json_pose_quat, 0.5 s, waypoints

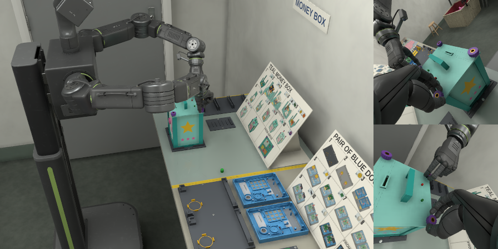R 531 -72 190, 0 0 -100, 53 85 0, 19, tips 12 23 104, 20 54 105, 5 55 105, -8 34 55, -18 33 50. L 529 66 187, 0 0 -100, 22 97 0, 12, tips 14 -27 104, 20 -49 105, 5 -53 105, -8 -34 50, -17 -34 45. Base. Camera 198 -1426 1092, 16 80 -58, 98 -21 -2
{"right": {"position": [0.531, -0.072, 0.190], "rotation": [0.001, 0.275, 0.961, 0.001], "gripper": 0.019, "thumb": [0.012, 0.023, 0.104], "index": [0.020, 0.054, 0.105], "middle": [0.005, 0.055, 0.105], "ring": [-0.008, 0.034, 0.055], "little": [-0.018, 0.033, 0.050]}, "left": {"position": [0.529, 0.066, 0.187], "rotation": [0.002, 0.113, 0.994, 0.001], "gripper": 0.012, "thumb": [0.014, -0.027, 0.104], "index": [0.020, -0.049, 0.105], "middle": [0.005, -0.053, 0.105], "ring": [-0.008, -0.034, 0.050], "little": [-0.017, -0.034, 0.045]}, "base": [0.000, 0.000, 0.000]}

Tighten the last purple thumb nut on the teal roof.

{"right": {"position": [0.531, -0.071, 0.188], "rotation": [0.000, 0.494, 0.869, -0.001], "gripper": 0.000, "thumb": [0.013, 0.031, 0.102], "index": [0.019, 0.047, 0.104], "middle": [0.005, 0.048, 0.104], "little": [-0.018, 0.033, 0.049]}, "left": {"position": [0.529, 0.066, 0.188], "gripper": 0.000, "thumb": [0.014, -0.046, 0.097], "index": [0.019, -0.041, 0.102], "middle": [0.005, -0.045, 0.102], "ring": [-0.008, -0.035, 0.048], "little": [-0.017, -0.034, 0.044]}}
